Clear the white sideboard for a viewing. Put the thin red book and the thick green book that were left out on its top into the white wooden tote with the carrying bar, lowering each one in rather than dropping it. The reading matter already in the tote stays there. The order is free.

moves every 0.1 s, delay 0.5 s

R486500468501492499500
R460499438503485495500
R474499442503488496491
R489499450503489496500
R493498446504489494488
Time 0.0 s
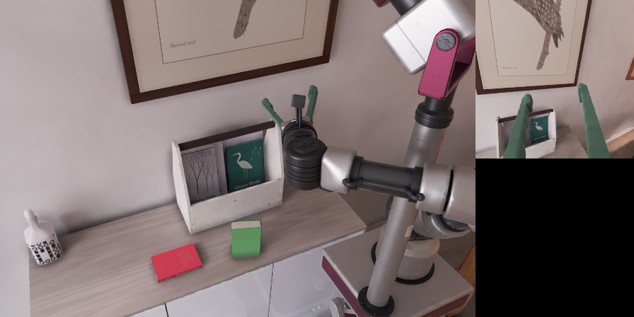C540 R535621459504510599597474499096e619618335

R494497435505489492500
R498497428507490491491
R506497432507492491500
R510497435507492491500
R513497437507493491500
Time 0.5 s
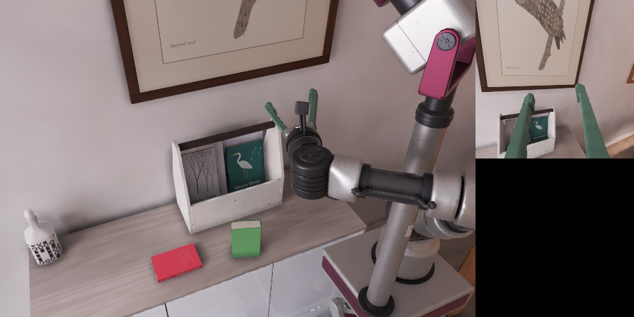C540 R530620448495507600595468507082e623619334

R517497441508494492500
R521497444508495493500
R525498447508496494500
R528498450508496495500
R531498453508496495500e511482520
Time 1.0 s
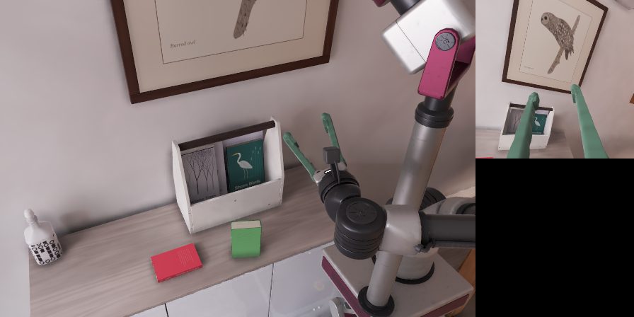C540 R536619417480497598587453517069e642626330

R535498456508496496500
R539498458508496496500
R542497466505496496500
R545493474502496497500
R548492481498496496500
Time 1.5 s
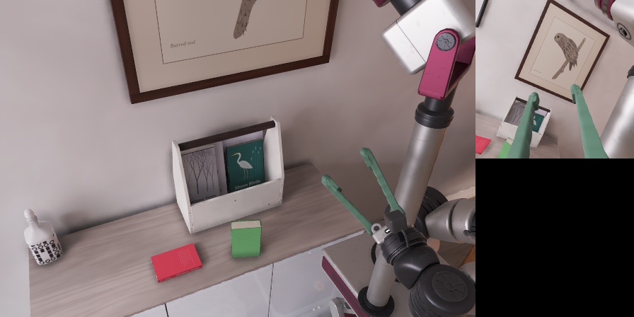C540 R551621390465488593576439521069e663636332

R552493490495495493500
R553494500493495490500
R554498505492494488500
R550502507492493487500
R546504510492492486500e518467607
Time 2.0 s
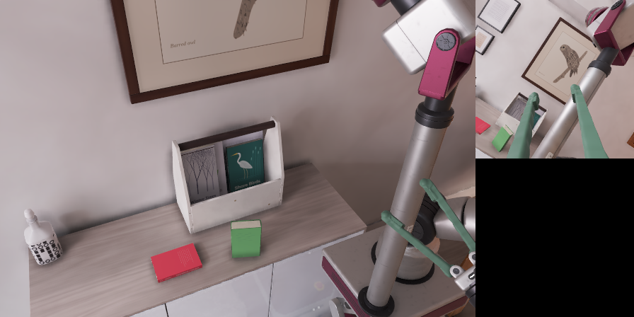C540 R575624373452484586566429524069e684644341

R535506517492492486500e511470608
R523505522492492489500e504473608
R509503525491492491500e498475606
R498503527490493493500e492478600
R490506526491494495500e488481594
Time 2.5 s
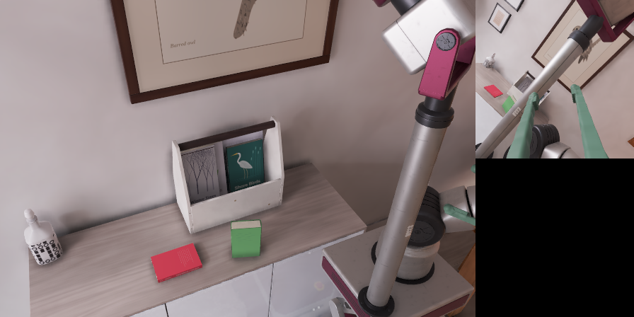C540 R603625384444512582545421542069e701640369

R486510524492494495500
R484514518493494494500
R483517514493494493500
R482520510494493493500e476488570
R481523505495493493500e473488565
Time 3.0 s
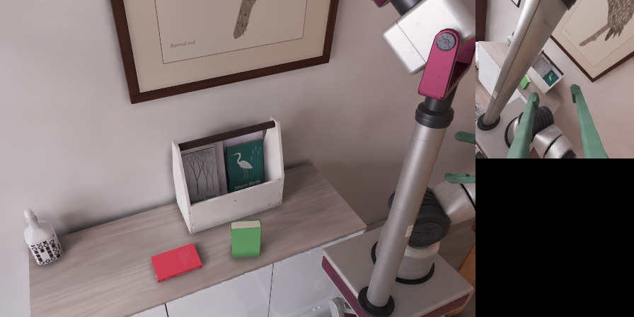C540 R606627409444549567525433570069e704633399

R481526500495492492500e471486558
R482527494496492492500e469485551
R484524489498491493500e467484545
R486521485500491494500e467485539
R489512479502491497500e469486533
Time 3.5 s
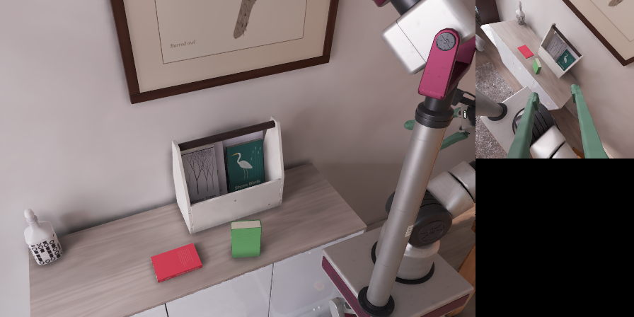C540 R595640433458579545514456589069e698627421

R491503474505490500500e473488529
R493492471507489504500
R494485469509489506500
hold
R493479468
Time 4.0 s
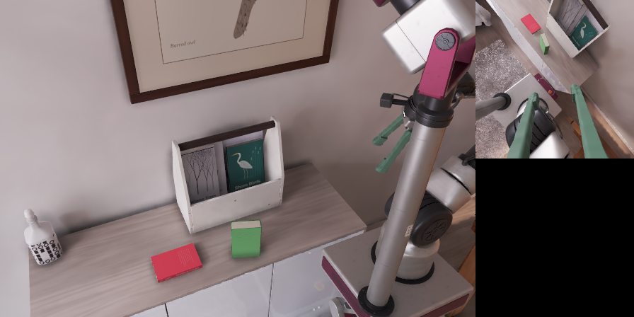C540 R587661445480595524508477597069e688621434

hold
hold
R492478467
R491477468511490508500
R490477468513491508500e481488509
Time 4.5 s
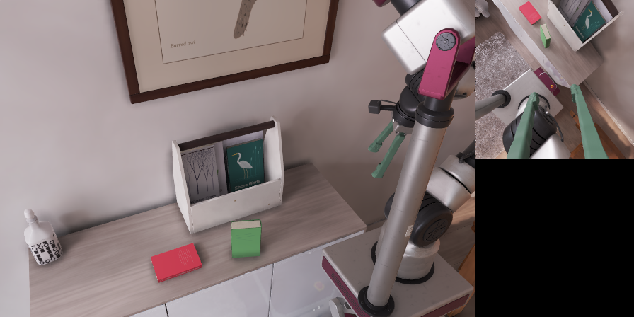C540 R587666446485597521508480598069e686619436

R489476469514492508500e480485504
R487475469515493508500e479483501
R485475469516493508500e477480498
R482475469516494507500e475478494
R480475470517495507500e471475489
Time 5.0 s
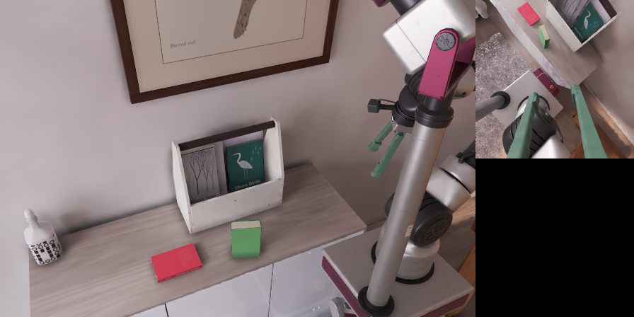C540 R586666447485596522510479597069e686619435

R478476470517495507500e469474486
R476477471517495506500e465471482
R473479472517496505500e459469479
R469482473517496503500e452467478
R463485473515494501500e443464476
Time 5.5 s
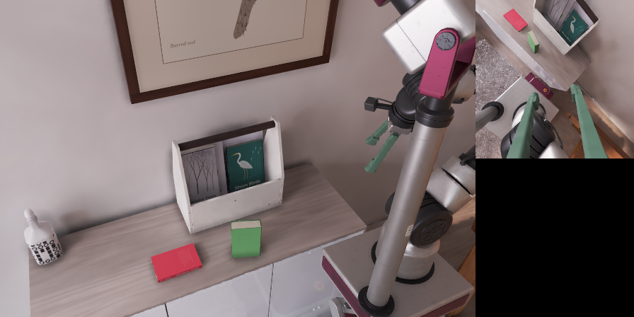C540 R584663450487593535520468593069e684615427

R458490474513492499500e434462476
R454495475511491498500e425461479
R482492464504491502500e462481497
hold
hold
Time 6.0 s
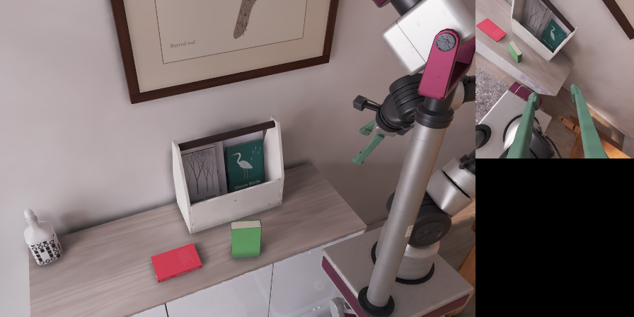C540 R578659456492585553531452582069e678608413

hold
hold
R482493465
R481498469503491501500
R473506472503490501500
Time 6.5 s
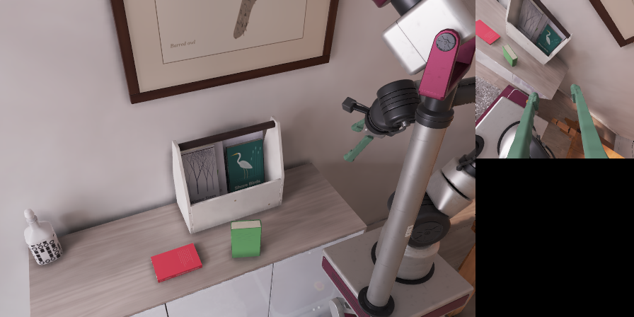C540 R575659457493581558530447579069e672604407

R463516479502488500500
R458525485500488500500e427468508
R449529484499490500500e411466508
R440531482498493501500e397467504
R438531481497497502500e388472500
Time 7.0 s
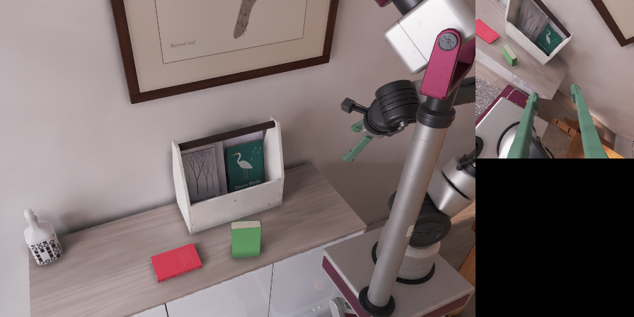C540 R573661458493582557529447579069e671603407

R441532485496501503500e382479498
R447532490495505503500
R451531489495506504500
R463524490496508505500
R476517489496509505500
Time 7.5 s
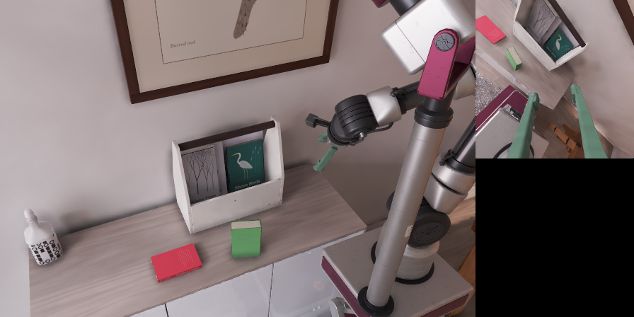C540 R553677466491583555518447583069e654595409

R489511487496510506500
R497507485
hold
R500505484
hold
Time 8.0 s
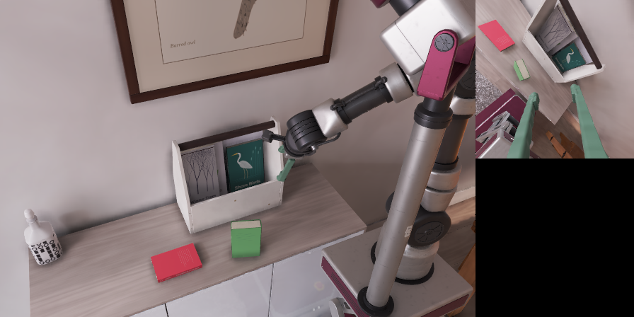C540 R530688470489584554507447584069e622590408

hold
R501505484
R501505483
hold
R500505484
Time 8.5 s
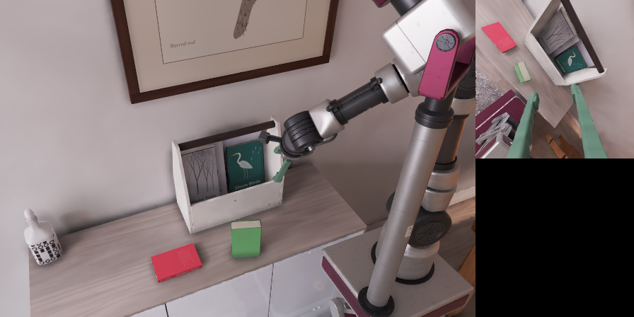C540 R528689470487584553506447585069e620590408

hold
hold
R500506484
R499507485
R497509485496513504500
R496511486496512503500
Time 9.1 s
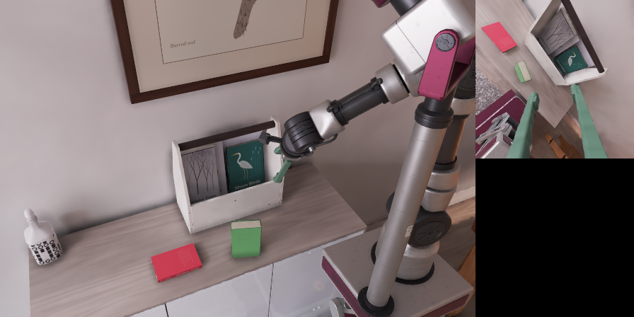C540 R528689469487584553506447585069e620590408

R494515487496511503500
R492518488497511502500
R490520490497510501500e425511512
R489523491497509501500e425514518
R489529492495508500500e424517525
R489534493495506499500e424520532
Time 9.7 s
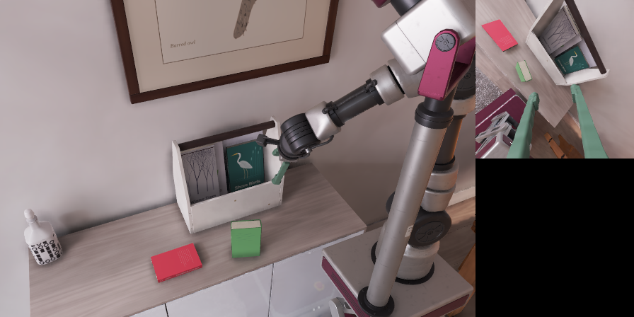C540 R527692470488584553503447585069e617590407

R490538493494506499500e426523540
R491540492493505498500e429526548
R493542492492505498500e433530556
R496546492491504499500e439533564
R498547490490504499500e446537571
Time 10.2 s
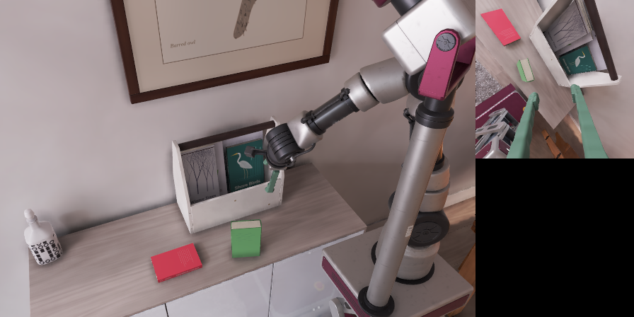C540 R521703471493586550495450586069e604591407

R500546489489504499500e452540577
R502544487489505500500e460542580
R504542485488505500500e468544583
R506540483488504500500e474546586
R507536483489504501500e482547586
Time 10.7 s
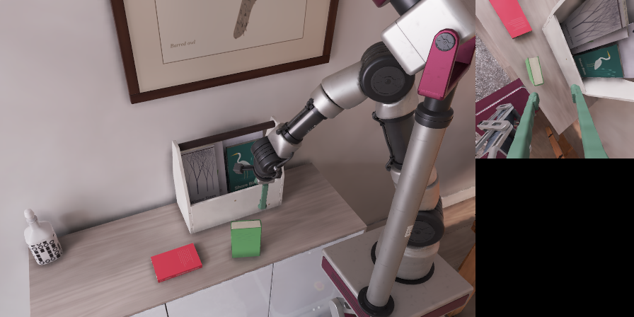C540 R516724473497593538487462592069e586597416

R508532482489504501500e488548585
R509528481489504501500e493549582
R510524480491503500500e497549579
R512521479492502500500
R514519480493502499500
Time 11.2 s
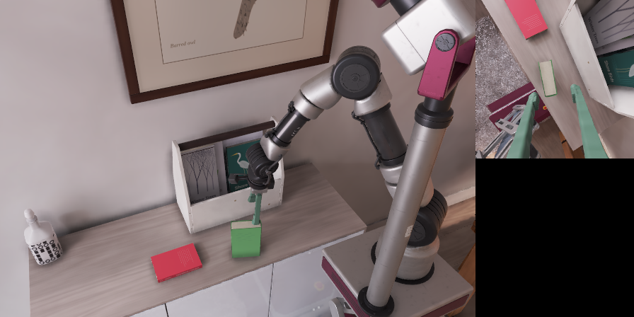C540 R511742471494598517486482597069e576605433

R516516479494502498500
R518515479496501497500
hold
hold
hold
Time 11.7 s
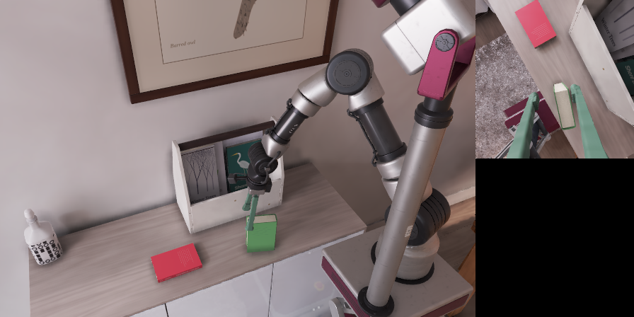C540 R506749471485599501489497599069e577611449

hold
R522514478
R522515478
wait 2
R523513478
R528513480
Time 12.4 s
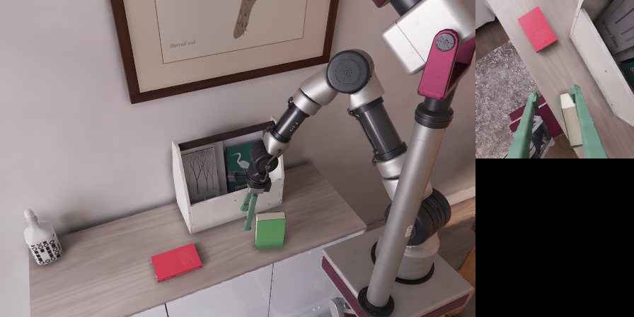C540 R505750471482598498491500600069e578613453

R534512483499499495500
R543511487499498495500
R552511489499497495500
R555510490499497496500
R553511489499497497500
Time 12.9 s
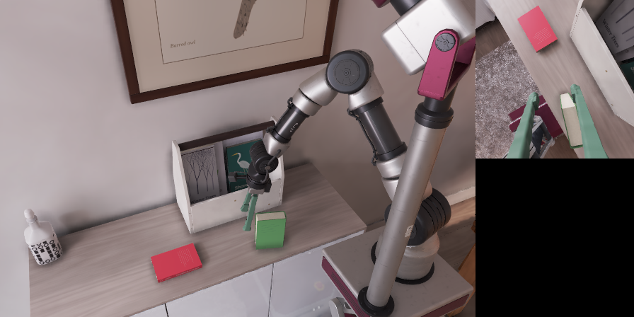C540 R505751471482598498491500600069e578613453

R543516485
R532522481499498497500
R520529477499498498500
R513533474499498499500e487551556
R509532472e487552555
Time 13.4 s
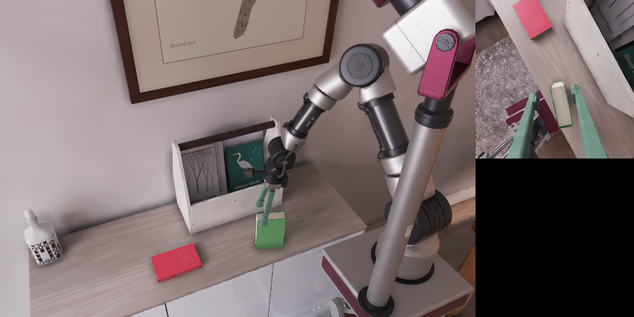C540 R520751477481598497488501599069e587611456

R507529470499498499500e490552555
R508524471e498549556
R509518472
R509515471499497499500
hold
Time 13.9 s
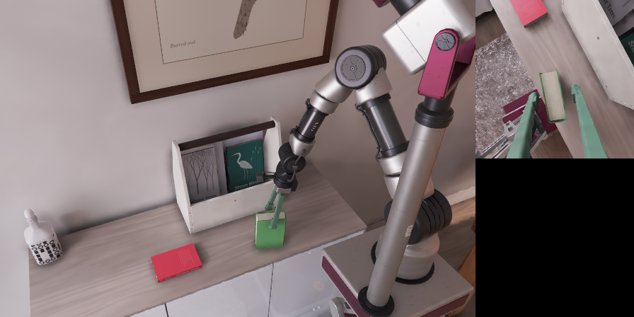C540 R527760480481598496488501599069e586613459

R508512470
R509512470499497500460
R509512470499497500460
R508512471500498499460
R508511471500498499460
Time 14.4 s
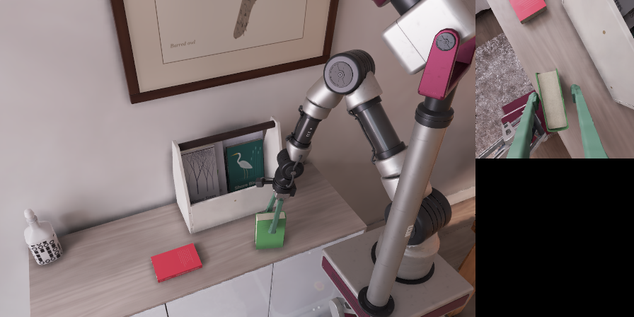C540 R526765480482598496488502599069e579616459

R508512470499497500490
R509512470499497500490
R509512471499498499490
hold
hold
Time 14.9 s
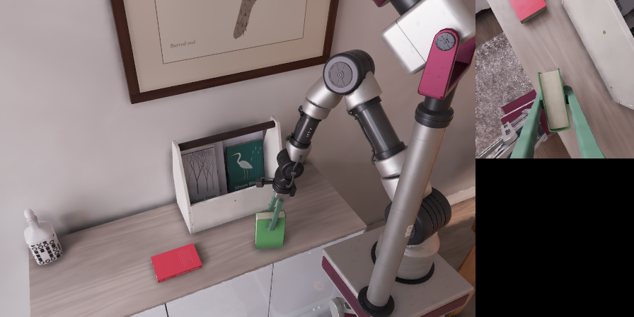C540 R526765480482598496488501599036e579616459

hold
hold
hold
hold
hold
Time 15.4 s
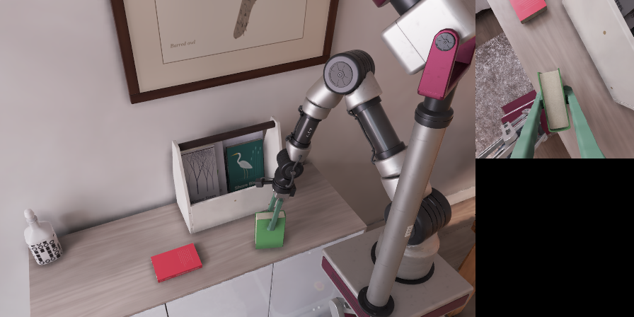C540 R526765480482598496487502599036e579617459

R508511470
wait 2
R507503471499498500500
R507495474500499500500
R505484476501498499500
R499473476502496498500
R495465480505494498500
R492460485507492497500
R487459486508491497500
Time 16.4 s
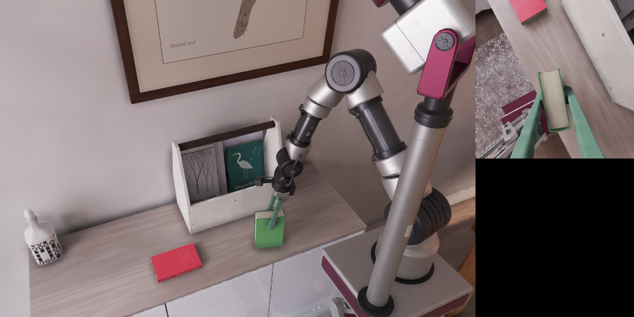C540 R526763481482598496488501599036e580616459

R483460487509490498500
R477466488509489499500
R473471489510489498500
R473480489509490498500
R474487489508491498500
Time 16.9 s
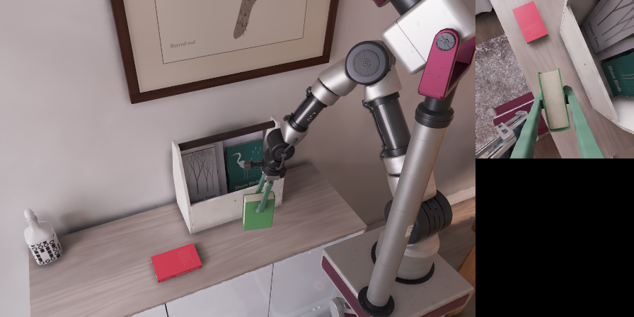C540 R514742483479598505479491597036e590608454

R485494487506493498500
R498501483504495498500
R508505480
R516509477501498496500
hold
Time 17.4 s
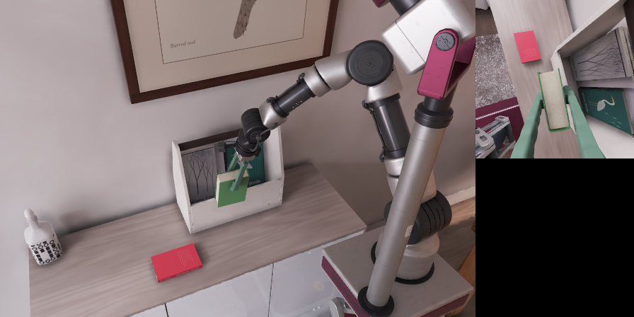C540 R491723489474595517466474590036e588606449

hold
R518512479499499494500
R515514484498498493500
R510519490496498492500
R506523493495497491500
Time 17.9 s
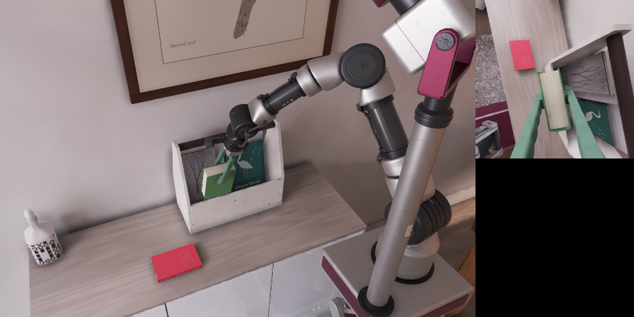C540 R482719491470593521462468587036e584608449

R507531491494496490500
R510538484494495490500
R516549475494494490500
R522557466494494490500
R526563460493494490500
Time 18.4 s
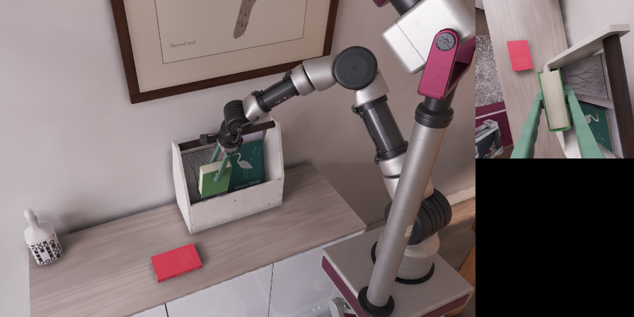C540 R478721496473595517461473588036e581612454

R528565455493494489500
R530565451493493489500
R530563447493493489500
R530561445493494490500
R530557441493493490500
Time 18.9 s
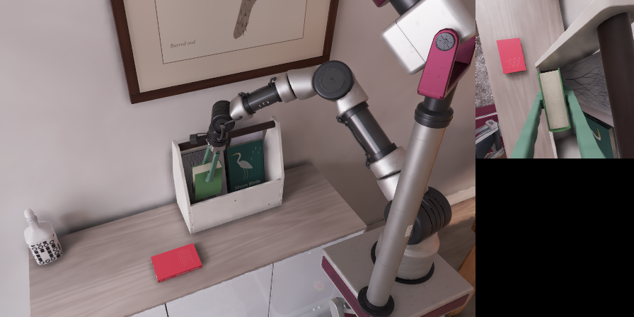C540 R471735507476597510460481590036e573628468

R530549439493493490500
R530541436
R531534434
R531529433
hold
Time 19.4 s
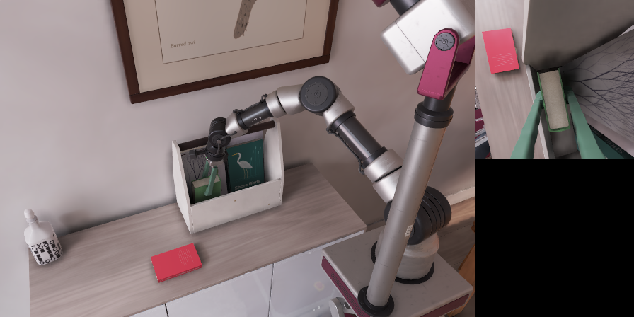C540 R469756511478597505460486591036e567643476

hold
R531526432494493491515
R531525431
hold
R531525432
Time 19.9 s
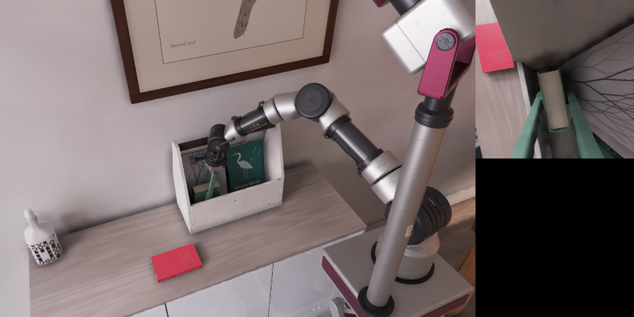C540 R468762513478598504460487591036e564649478

hold
hold
hold
hold
hold
hold
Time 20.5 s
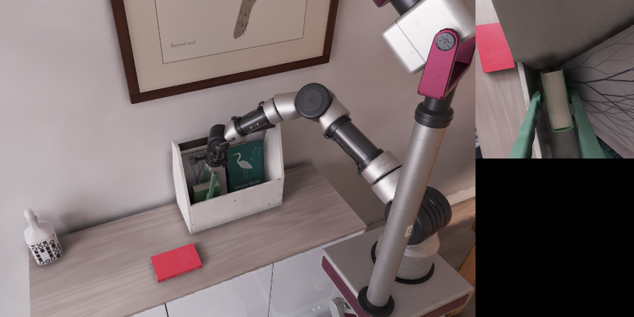C540 R468762512478598504459487590051e564649478

R531524431
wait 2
R531525433494494491500
hold
R530523435495494492500
R529520437496494492500
R529512440498494492500
R529504442500495493500
R532496441502496494500
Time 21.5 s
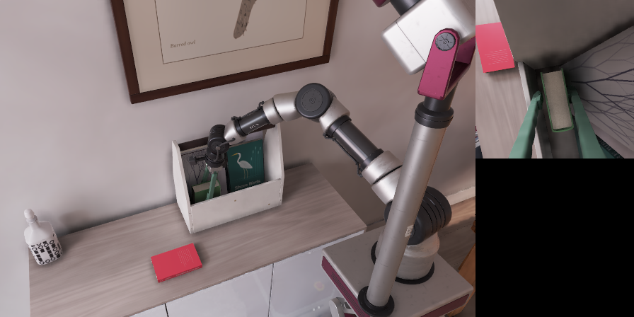C540 R468762512478598504460487591051e564649478

R534491439503496494500e491518504
R536492434503497494500e491514502
R538497428503497494504e492513503
R537505425504493492500e489520508
R533512428504489489504e485530516
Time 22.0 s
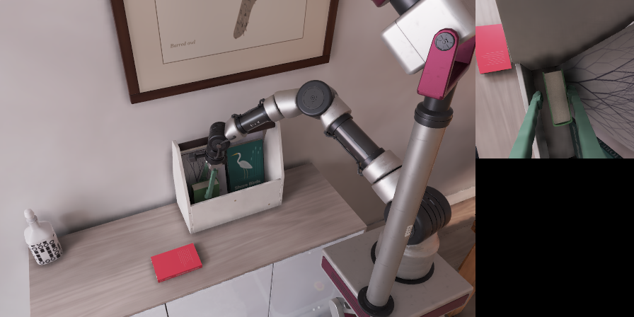C540 R468758514476597509460482590051e565645476

R527519434503485487500e481541524
R521524439503483486500
R516530442503482486500
R510533443503481486500
R506536446503481486500
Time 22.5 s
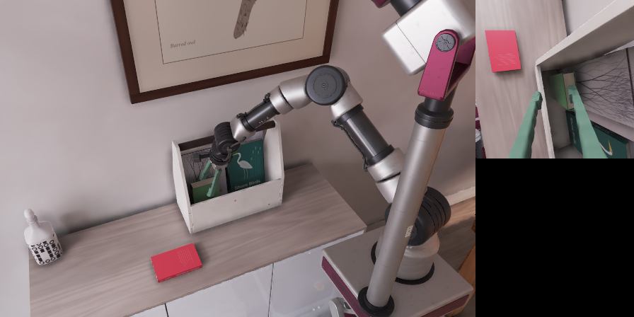C540 R471744502471594520455469584055e567627462

R503539448504481487500
R501538451504481488500
R498536454504481488500
R497535458505481488500
R496536460505480488500
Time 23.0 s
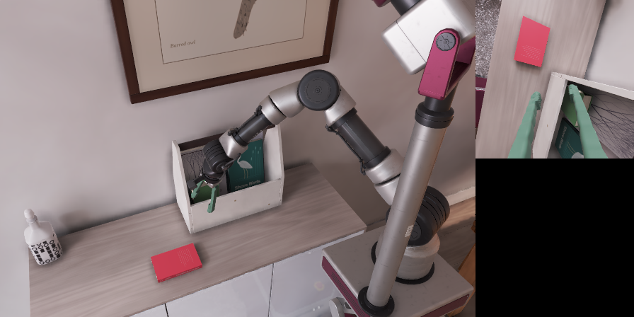C540 R467747485477595522423468556059e560628455

R496535460504480488500
R497536461504481489500
R499540466504482489500
R503544471503483490500
R510547478502486491500
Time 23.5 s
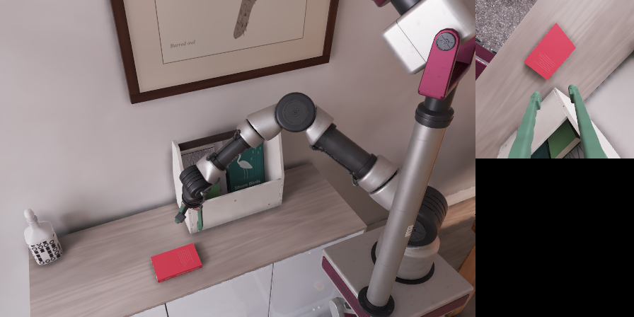C540 R456759471483595525403480513059e545643451

R515547481501489492500
R519542479499494493500
R523535473498497495500
R527528467
R529524462497501495500
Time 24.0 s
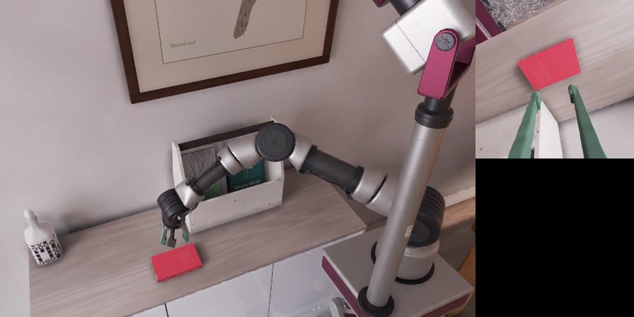C540 R444772464488595530404496473059e532662444

hold
hold
hold
hold
R532524458
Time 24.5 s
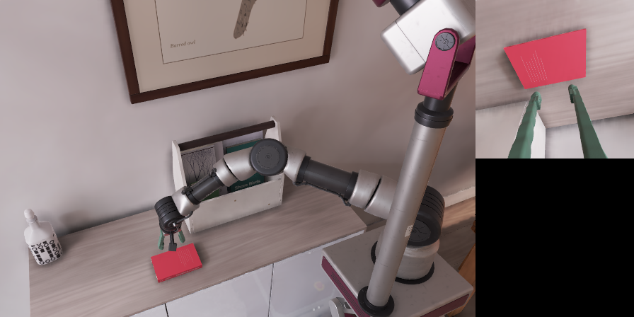C540 R440781470487594532408501460059e530673444

R532524458
R532524458
hold
hold
R533532458
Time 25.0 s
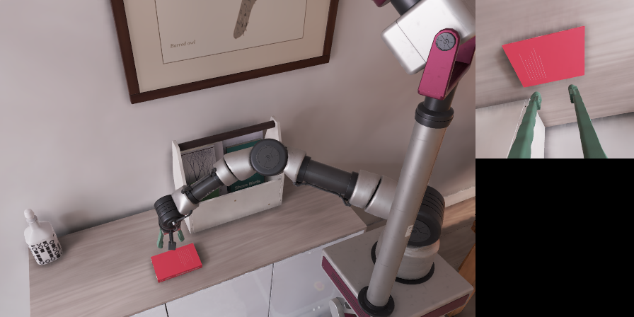C540 R439781471487594532408501460059e530673444

R532540459
R532548460
R533552459
R533546456
R534536452
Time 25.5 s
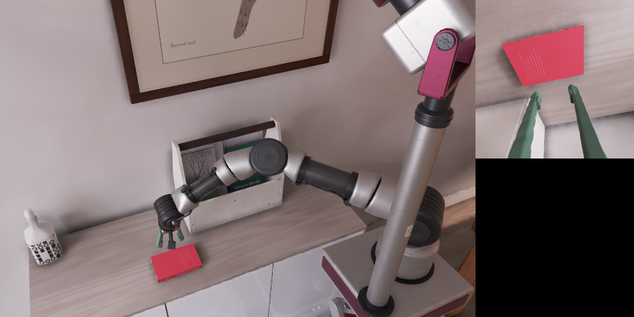C540 R439780471487594532408501460059e530672444

R537527445496502495500
R539521439497503496500
R539518436497504497500
R537516438497504497500
R536514442498505497500
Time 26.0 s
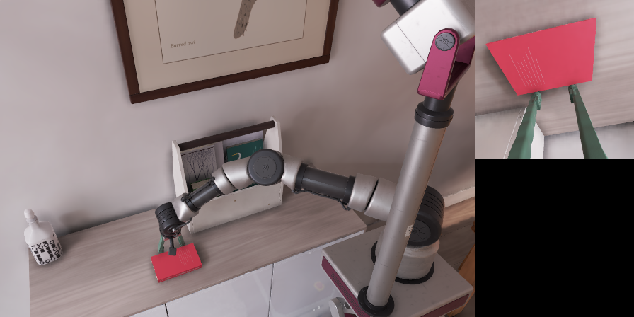C540 R438791473487594533408501460059e528681443

R532512447498506498500
R529511452498506499500e500524508
R525509460
R520508469
R516508479
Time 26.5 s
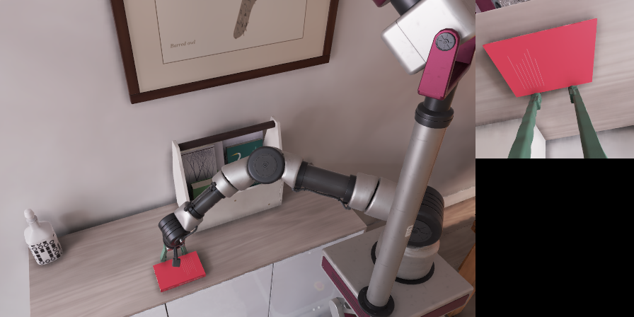C540 R443791462485593533409500459059e528676440

R514508484
hold
R512507487499506500500
hold
hold
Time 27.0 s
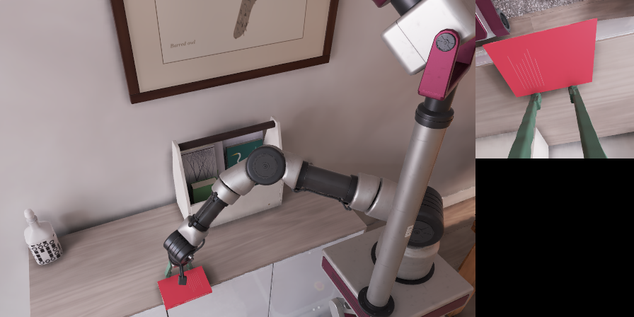C540 R449791448485593533409500459059e526671434

hold
hold
R511507489
hold
R510507489
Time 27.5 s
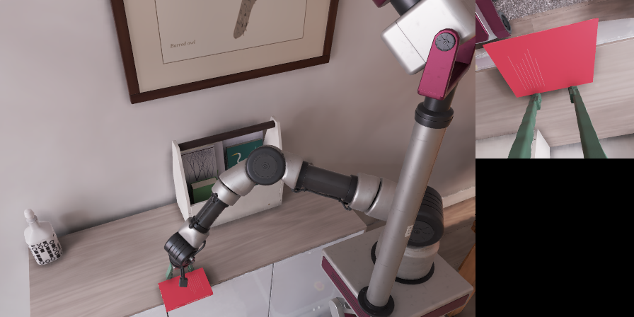C540 R450791447486593533409500460059e526670433

R510507489
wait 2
R510501488499506501500
R509495489499507502500
R508488489498510506500
R508483486498512510500
